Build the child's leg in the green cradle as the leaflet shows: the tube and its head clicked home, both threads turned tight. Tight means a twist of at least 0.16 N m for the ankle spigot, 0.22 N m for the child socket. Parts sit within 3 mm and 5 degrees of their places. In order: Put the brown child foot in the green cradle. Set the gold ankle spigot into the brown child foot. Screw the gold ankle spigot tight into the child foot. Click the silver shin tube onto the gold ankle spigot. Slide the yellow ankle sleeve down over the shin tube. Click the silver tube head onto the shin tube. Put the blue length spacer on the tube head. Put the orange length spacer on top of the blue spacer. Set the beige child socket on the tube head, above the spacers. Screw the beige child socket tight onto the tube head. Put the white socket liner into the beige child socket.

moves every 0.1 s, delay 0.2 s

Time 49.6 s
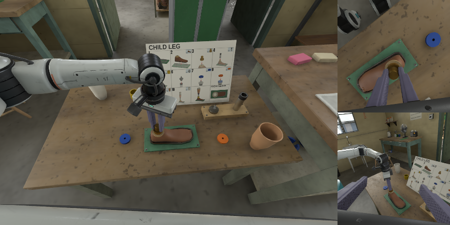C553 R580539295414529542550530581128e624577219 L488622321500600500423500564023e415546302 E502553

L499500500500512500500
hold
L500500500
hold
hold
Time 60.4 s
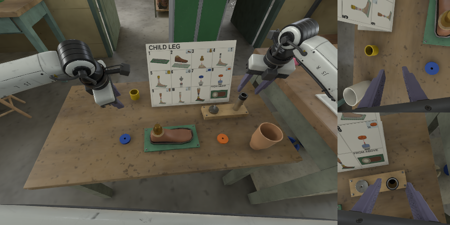C553 R583609360504597524598501479060e608562277 L446607346499592540554534423042e382549281 E502553

L481497510501463486500
L479497510500463485500
L478498510499465486500
L478498510498468487500
L481498508497475490500
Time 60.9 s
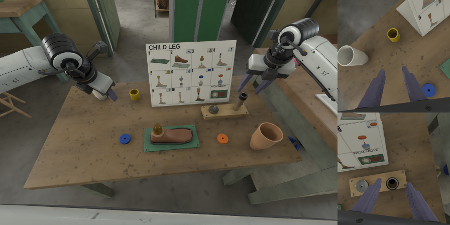C553 R583608361504597525598501479060e608562277 L435605351497592539597512479042e379550277 E502553

L485498506498483494500
L491499504499490497500
hold
hold
hold
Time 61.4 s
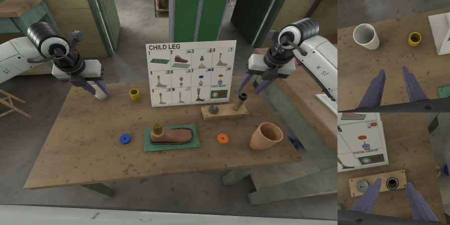C553 R583608361504597525598501479060e608562277 L428604354497594535600500508042e379550277 E502553

R500501500499500500500
R499507501494500501500
R499514501489500502500
R498520500486500502500
R498523500484500502500
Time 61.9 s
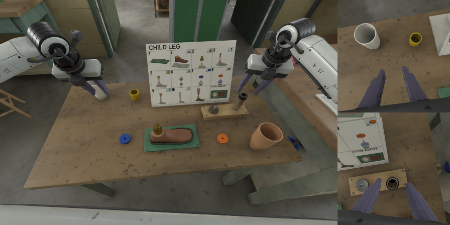C553 R583612361503599516598501479060e604562280 L428604354497594535600501508042e379550277 E502553

R499520500489500502500
R500514500
R501508499
hold
hold
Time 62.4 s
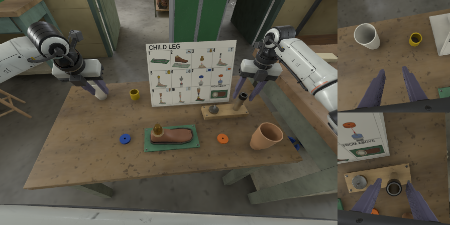C553 R582621361500600500598500479060e596561287 L428604354497594535600501508042e379550277 E502553

R500500500500500500460
R500500500500500500460
R500500500500500500460
R500500500500500500460
R500500500500500500466
hold
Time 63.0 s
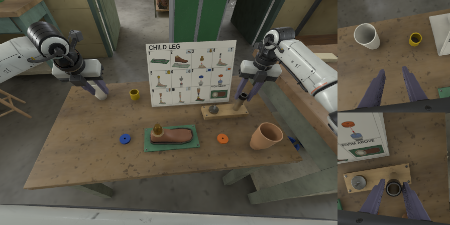C553 R583621361500600500598500479034e596561287 L428604354497594535600501508042e379550277 E502553

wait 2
R500493500
R500485500
R499480500501500500500
R496479499503499499500
R486480496508497498500
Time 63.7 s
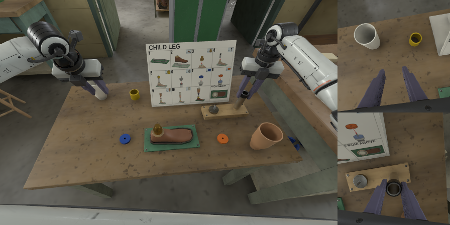C553 R582616360500600501598500479034e597559287 L428604354497594535600501508042e379550277 E502553

R474481492512495498500
R462482487515492499500
R453483484517490499500
R447485481514488499500e504513491
R444486478509485500500e494510500
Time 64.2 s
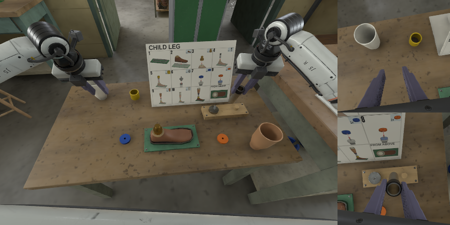C553 R566605355502597526600500491034e605563279 L428604354497594535600500508042e379550277 E502553

R444486477504484500500
R444487476501484500500
R443487476500483500500e480492518
R444487476499483499500e480485520
R444487476499484499500e479480521
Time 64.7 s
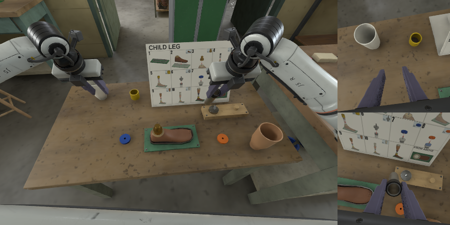C553 R532597341493594534597499524034e598564284 L428604354497594535600501508042e379550277 E502553

R444488475498484500500e473481521
R445491474492485498500e464473524
R446494472486486495500e457461525
R451497473484489493500e451461521
R458501475484492492500e450469514
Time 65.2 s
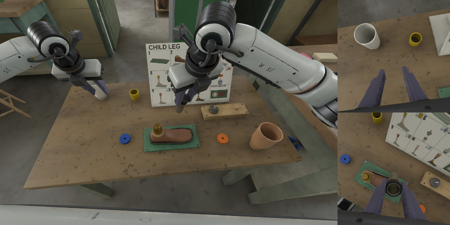C553 R504592328490598520587499548034e580549297 L428604354497594535600501508042e379550277 E502553

R469503482488494494500e460481507
R480502489493496496500e473488503
R490502494497499498500e488491501
R497501498499500500500e498498500
hold
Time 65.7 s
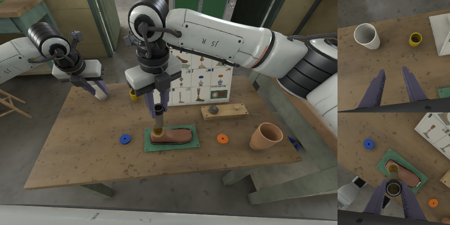C553 R489593319501600500582500557034e561538301 L428604354497594535600501508042e379550277 E502553

hold
hold
hold
R497504505
R495508508
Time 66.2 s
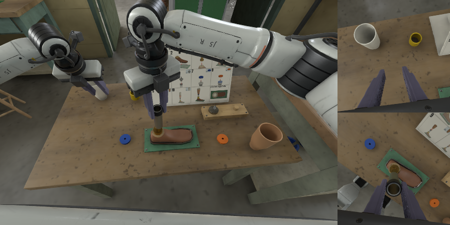C553 R489594319500600500582500557034e561539301 L428605354497594535600500508042e379550277 E502553

R495510506
R497509504
R499508502
R500508501
R500510500
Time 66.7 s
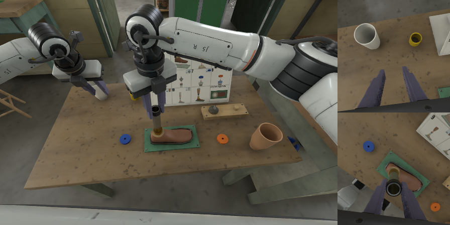C553 R487599322500600500582500557034e559541301 L428605354497594535600501508042e379550277 E502553

R500511499
R500511500
R500509500
R500505500
hold
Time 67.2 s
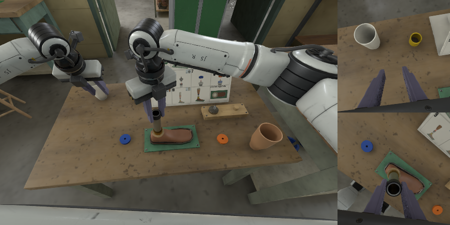C553 R487604322500600500582500557034e559544301 L428605354497594535600501508042e379550277 E502553

hold
R500505500
R500510500
R500514500
R501517500
R501518500499500499500
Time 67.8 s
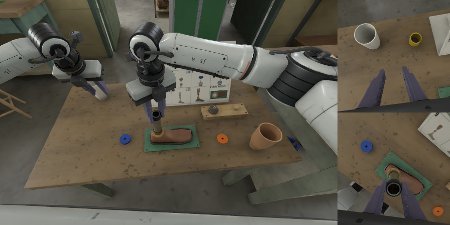C553 R487605322500600501582500557034e559545301 L428605355497594535600501508042e379551277 E502553

R501517500
hold
R501512500
R501506500
R501500500
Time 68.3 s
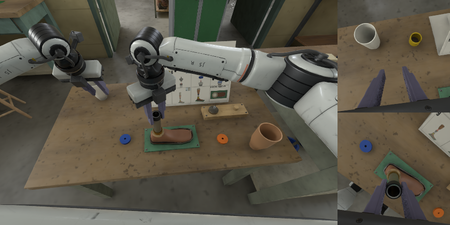C553 R487607322500600500582500557034e559545301 L428605355497594535600501508042e379551277 E502553

R501495500
R501491499
R500489499
R500491500
R500495500
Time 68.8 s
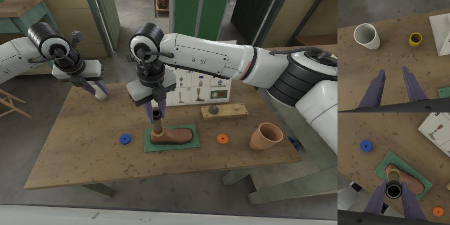C553 R487604322500600500582500557034e559544301 L428605354497594535600501508042e379550277 E502553

hold
hold
R500506500
R500512500
R500510500
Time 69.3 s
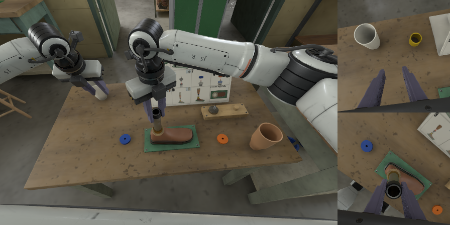C553 R487605322500600500582500557034e559544301 L428605354497594535600501508042e379550277 E502553

R500504500500500500521
hold
hold
hold
hold
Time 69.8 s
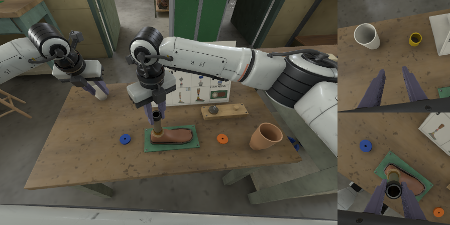C553 R487607322500600500582500557044e559545301 L428605354497594535600501508042e379550277 E502553

hold
R500499500 L501501501500500500530
R500490500 L505506507500501500500
R501481500 L511513513501502500500
R504475502503502501500 L518521522502503500500
R511473505506503503500 L524528530502505499500
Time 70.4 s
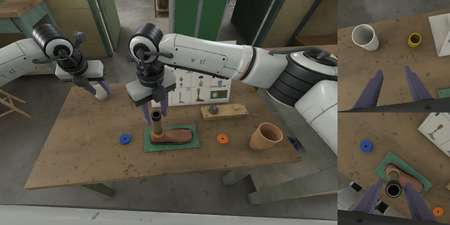C553 R487603322500600500582500557055e559543301 L430608357497594535600500506072e381552279 E502553

R526477511510505505500 L529533535503507500500
R541483516514509506500 L531535537504507500500
R551490519515512506500 L530532535504506500500
R555495520514513504500 L526528531504505500500
R556502520511515502500 L519521523503504500500
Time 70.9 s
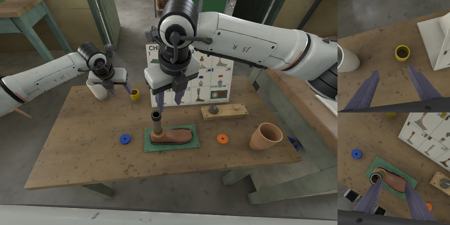C553 R504592328493597522590497544055e582539297 L445625376502592539600500495072e397560290 E502553

R557507520509516502500 L512514515
R556511521508516502500 L505506508
R555513521508515503500
R554516520505514502500
R553518519500513502500 L500500500
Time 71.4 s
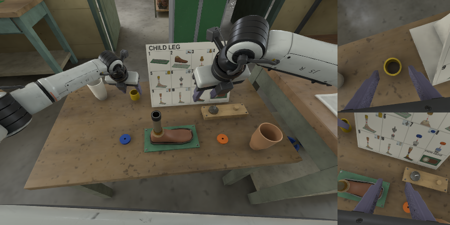C553 R536596340497591542599496516055e607543283 L451632383503591541600500491072e406563294 E502553

R549518517496511502500
R543515513494509501500
R532509509495506501500
R520505506496503501500
R510503503
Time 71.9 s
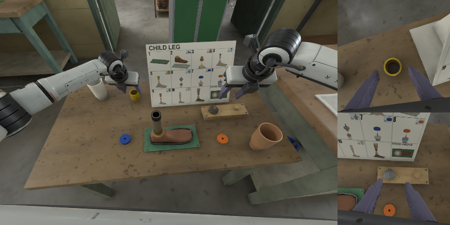C553 R562605349501594535600500496055e616546274 L451632383503591541600500492072e406563294 E502553

hold
hold
hold
L500506503
L500513506500499500500
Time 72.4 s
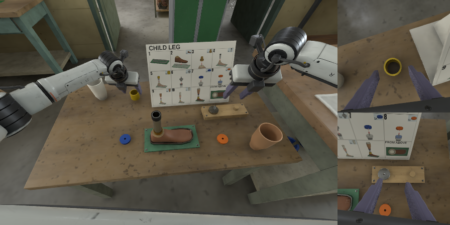C553 R563605349501594534600500496055e617546274 L451632383503591541600500492072e406563294 E502553

L500520508500497500500
L500523510500497500500
L500520508
L500514506
hold
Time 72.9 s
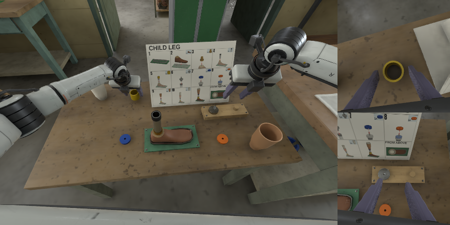C553 R563605349501594535600500496055e616546274 L451643388502591541600500495072e413567295 E502553

hold
L500500500
L500500500501500500460
L500500500500500500460
L500500500500500500460
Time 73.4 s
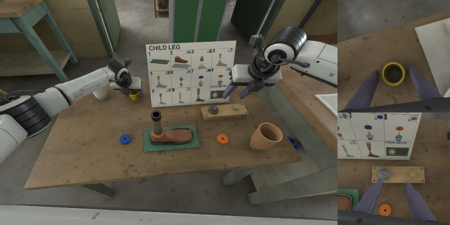C553 R563605349501594535600500496055e616546274 L451644388502591542600500495072e414567296 E502553

hold
L500500500500500500460
L499500500500500500490
L500500500500500500490
L500500500500500500490
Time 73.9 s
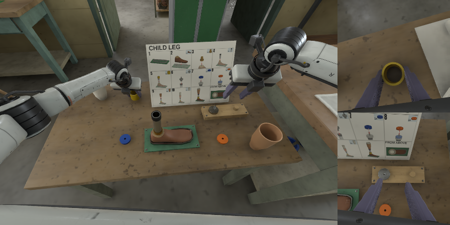C553 R563605349501594535600500496055e616546274 L451644388502591542600500495047e414567296 E502553

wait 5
L501490500
L502479497
L506468489500502500500
L511461479499505500500
L517459470499507500500
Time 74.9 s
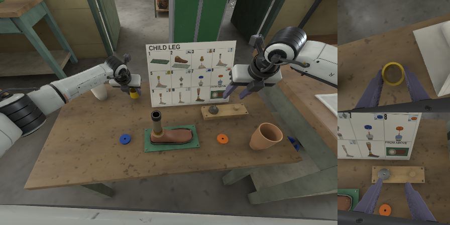C553 R563605349501594534600500496055e616546274 L453635386503591542600500494047e410564295 E502553

L521460463499508500500
L522461459498508500500
L523461459498509500500
L524463458499510500500
L524463458499510500500e493484501
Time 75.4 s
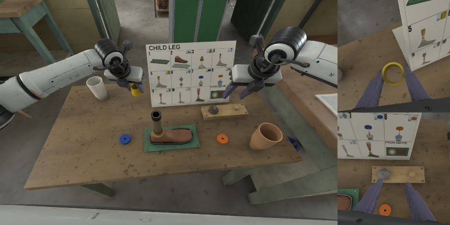C553 R563605349501594534600500496055e616546274 L465611364509591540597500477047e399557292 E502553

L524463457499510500500
L525465457499510500500
L526469455499509500500
L527475453499508500500
R500500500 L526487454500507500500
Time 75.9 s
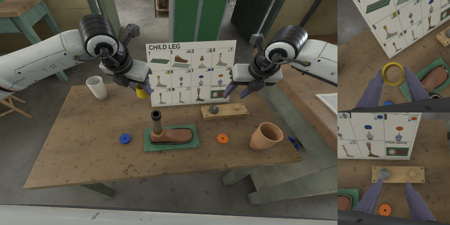C553 R563604349501594534600500496055e616546274 L477593342516591539592500461047e397549293 E502553

L523498458500506500500
L517505469499504499500
L511507481
L506505491499501500500
hold
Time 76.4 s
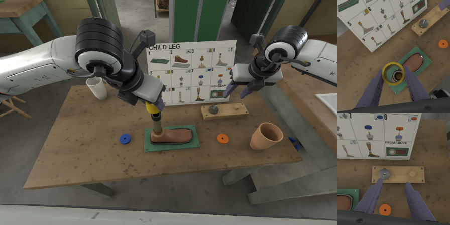C553 R563604349501594534600500496055e616546274 L487591323520591537589500453047e402550296 E502553

hold
hold
L500505500
L500511499
L500514499
L500517500
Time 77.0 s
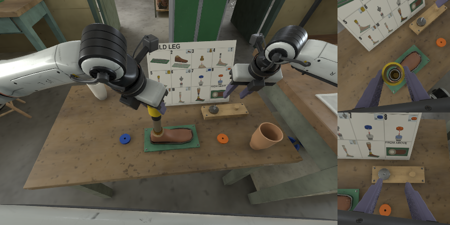C553 R563604349501594535600500496055e616546274 L488593322519591537588500453047e402551296 E502553

L500524500
L500532500
L499536500
L500536500
L500531500e497512494
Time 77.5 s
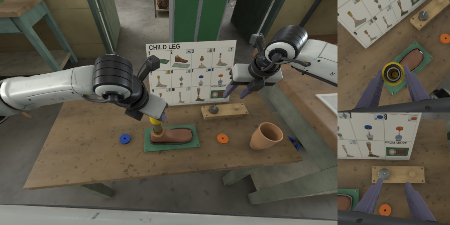C553 R563604349501594535600500496055e616546274 L488609322519591536588500453047e401559293 E502553

L500525499e497509495
L500519499e498508496
L500513500
L500510500
L500509500
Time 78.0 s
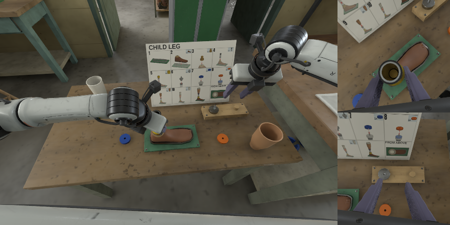C553 R563604349501594535600500496055e616546274 L488621322520591537588500453047e400564290 E502553

L500506500
hold
L500500500500500500500
hold
L500500500500500500519
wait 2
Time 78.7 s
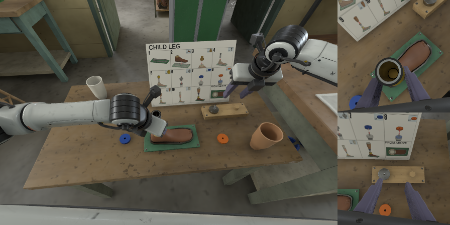C553 R563604349501594535600500496055e616546274 L488624322520591537588500453047e400565290 E502553

hold
R499501501500500500517 L500499499
R497507503499499500500 L498491496
R495514506498499500500 L496480493
R491523510497498499500e488504512 L494470489
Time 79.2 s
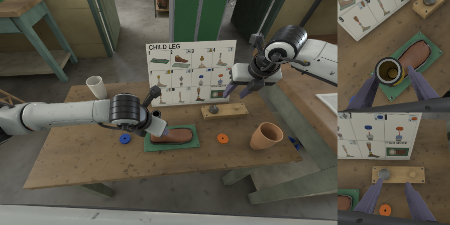C553 R562605350501594534600500497056e616546275 L487622321520591537588500453066e400565290 E502553

R487530513496496499500 L491466486
R486531514495495500500 L486474487499499500500
R488530512495496500500 L479485491499496500500
R491522510497498500500 L466498497498492500500
R494514506499499500500 L452508502496487501500
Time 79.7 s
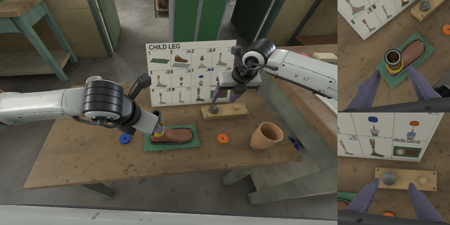C553 R556621356500597526600499503072e606551283 L480608315519591537589500455066e393558288 E502553

R497507503 L443509509495483501500e464489469
L440506514495480501500e468486469
L440498519496478501500e473484472
L442492520497479501500
L446487516498482502500
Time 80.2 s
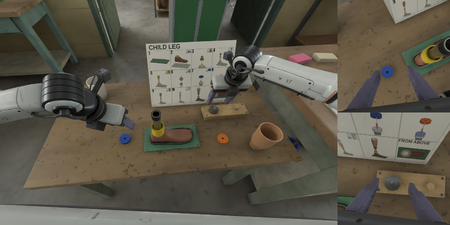C553 R555625358500597525600499504072e603553284 L447610322505594534600498492066e376553272 E502553

L452485508498485502500
L465488501499490501500
L478494496500495501500
L489498496
hold
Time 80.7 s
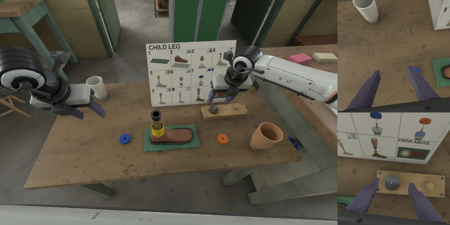C553 R555625358500597525600499504072e604553284 L427604324496595531599500512066e368546261 E502553

hold
hold
R499508500494500500500
R499518500489500500500
R498525500485499500500
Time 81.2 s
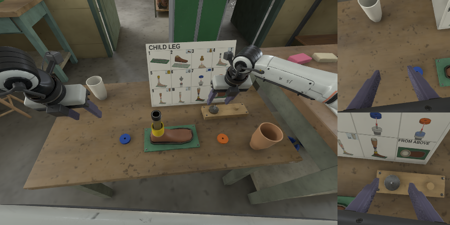C553 R554627358500598519600500504072e602553286 L426604324496595532599500512066e367546260 E502553

R499528500484499499500
R499524500489500500500
R500517499
R501508500
hold
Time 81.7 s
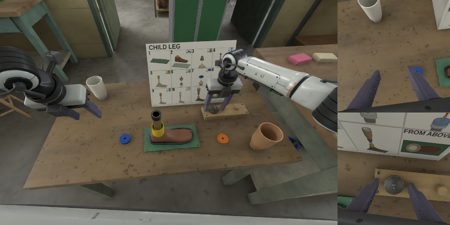C553 R554639358499600500600501505072e588558292 L427604324496595531599500512066e367546260 E502553

hold
R500500500500500499460
R500500500500500499460
R500500500500500500460
hold
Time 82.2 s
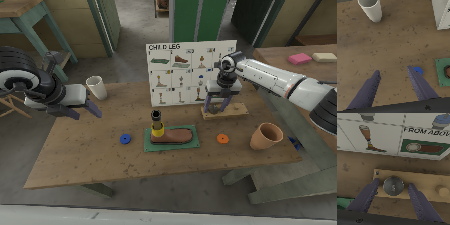C553 R554640358501600500600499505072e587558292 L427604324496595531599500512066e367546260 E502553

R500500500500500500460
R500500500500500500460
R500500500500500500490
R500500500500500500490
R500500500500500500490
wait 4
R500492500
R500484500
